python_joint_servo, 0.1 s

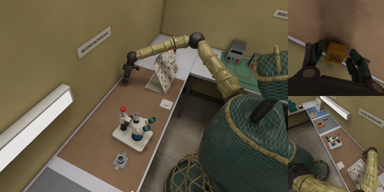R joints 114 44 48 84 -73 -56 17, 899 -358 45, 22 5 -98, -25 97 0, 76. Torso joints 547. Base. Camera 362 644 1020, 23 -65 -72, -91 -40 7
arm.servo_j([1.992, 0.768, 0.842, 1.466, -1.280, -0.986, 0.300])
arm.gripper.move(0.076)
torso.move(0.547)
base.move(0.000, 0.000, 0.000)

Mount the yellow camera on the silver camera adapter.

arm.servo_j([1.990, 0.767, 0.840, 1.466, -1.282, -0.980, 0.301])
